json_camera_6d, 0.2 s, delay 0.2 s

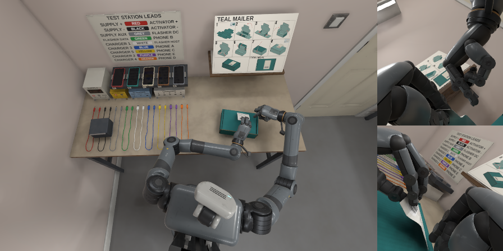R 414 -60 1098, -35 12 93, -76 -62 -21, 0, tips 23 44 81, 24 48 124, 6 44 75, -13 40 67. L 348 -24 1074, 28 -62 73, -23 70 68, 0, tips 16 -41 122, 24 -51 124, 6 -57 126, -13 -53 121. Base. Camera 1940, -3 -41 -91
{"right": {"position": [0.414, -0.060, 1.098], "rotation": [-0.552, 0.775, -0.307, -0.756, -0.621, -0.209], "gripper": 0.000, "thumb": [0.023, 0.044, 0.081], "index": [0.024, 0.048, 0.124], "middle": [0.006, 0.044, 0.075], "ring": [-0.013, 0.040, 0.067]}, "left": {"position": [0.348, -0.024, 1.074], "rotation": [0.933, 0.356, -0.056, -0.226, 0.699, 0.678], "gripper": 0.000, "thumb": [0.016, -0.041, 0.122], "index": [0.024, -0.051, 0.124], "middle": [0.006, -0.057, 0.126], "ring": [-0.013, -0.053, 0.121]}, "base": [0.000, 0.000, 0.000]}

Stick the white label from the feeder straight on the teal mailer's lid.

{"right": {"position": [0.394, -0.060, 1.106], "rotation": [-0.552, 0.776, -0.306, -0.755, -0.621, -0.211], "gripper": 0.000, "thumb": [0.023, 0.044, 0.080], "index": [0.023, 0.047, 0.124], "middle": [0.006, 0.044, 0.076], "ring": [-0.013, 0.040, 0.067]}, "left": {"position": [0.347, -0.010, 1.081], "rotation": [0.933, 0.356, -0.056, -0.226, 0.699, 0.679], "gripper": 0.000, "thumb": [0.019, -0.048, 0.120], "index": [0.024, -0.045, 0.122], "middle": [0.006, -0.057, 0.126], "ring": [-0.013, -0.054, 0.121]}, "base": [0.000, 0.000, 0.000]}
